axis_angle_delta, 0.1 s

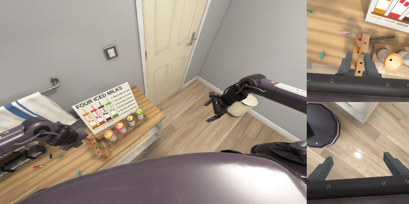R 386 -419 250, 9 25 -96, 94 -34 0, 110. L 357 366 210, 18 12 -98, 56 -83 0, 26. Base. Camera 125 -14 832, 57 -10 -82, -18 -98 0

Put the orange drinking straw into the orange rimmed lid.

right position: 0.0 0.0 0.0
left position: 0.4 0.3 -2.7; rotation: -0.06 0.18 0.98 0.5
base: 0.0 0.0 0.0
